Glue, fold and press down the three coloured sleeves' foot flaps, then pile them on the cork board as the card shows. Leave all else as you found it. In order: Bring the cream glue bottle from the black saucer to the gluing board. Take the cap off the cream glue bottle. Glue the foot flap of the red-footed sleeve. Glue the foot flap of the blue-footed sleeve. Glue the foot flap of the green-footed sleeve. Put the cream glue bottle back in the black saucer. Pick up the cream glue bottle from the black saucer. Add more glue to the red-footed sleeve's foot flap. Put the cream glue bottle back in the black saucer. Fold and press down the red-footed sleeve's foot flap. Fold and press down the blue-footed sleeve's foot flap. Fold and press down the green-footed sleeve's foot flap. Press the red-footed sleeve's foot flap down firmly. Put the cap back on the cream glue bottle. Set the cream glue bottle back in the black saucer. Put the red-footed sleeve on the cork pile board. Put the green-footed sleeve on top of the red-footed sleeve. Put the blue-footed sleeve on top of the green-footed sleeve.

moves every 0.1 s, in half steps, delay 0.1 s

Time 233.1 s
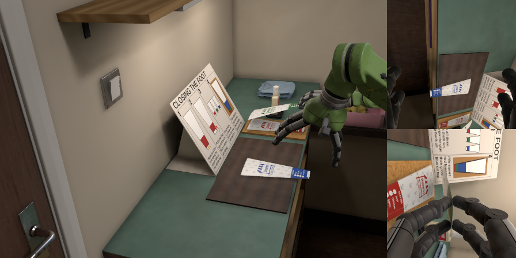C528 R598668609409521536481402508000t518494648i518509648m482507648r482491648e723649550 L562628461476593528409468526126t519574647i518426646m482426646r482574646e644610447

hold
hold
hold
L505496498
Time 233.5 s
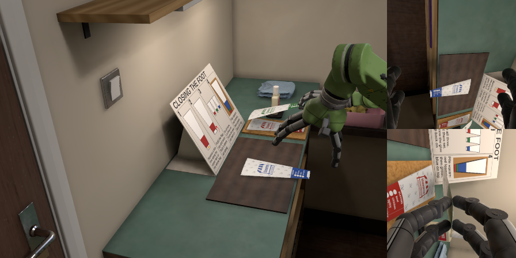C528 R597669609409521536481402508000t518494648i518509648m482507648r482491648e723649550 L561629462476593528409468527126t519574647i518426646m482426646r482574646e643610447

hold
R503502499
R500512500
R499522502
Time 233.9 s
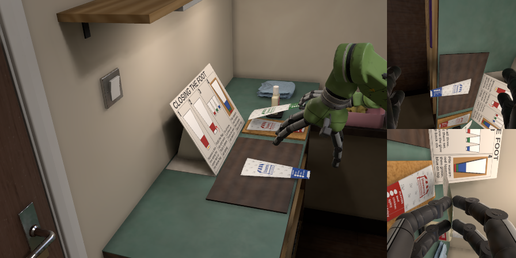C528 R597670609409521536481402508000t518494648i518509648m482507648r482491648e723649550 L562629461476593528409468526126t519574647i518426646m482426646r482574646e643610447

R497532501
R500534500
R504528497499498497500
R506522497
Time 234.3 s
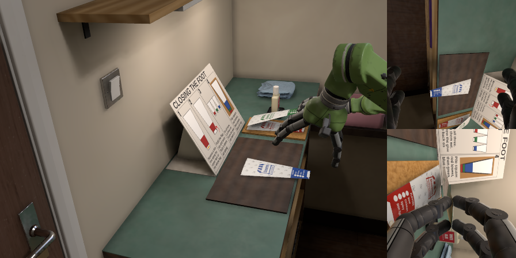C528 R597677609409522535479402508000t518494648i518509648m482507648r482491648e722653551 L562629461476593528409468527126t519574647i518426646m482426646r482574646e643610447

R507520499499500497500
R507522499
R507522499499500497500
R507520499497500496500
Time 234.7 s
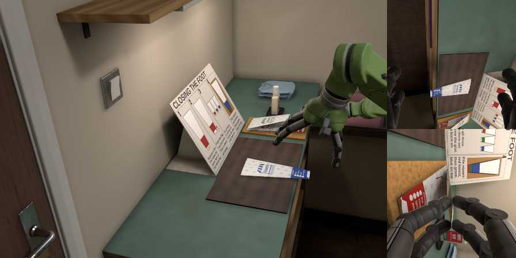C528 R598682609409524535478403509000t518494648i518509648m482507648r482491648e722654551 L562629461476593528409468527126t519574647i518426646m482426646r482574646e643610447

R508522498
R506520497499500497500
R505514498
R504508500
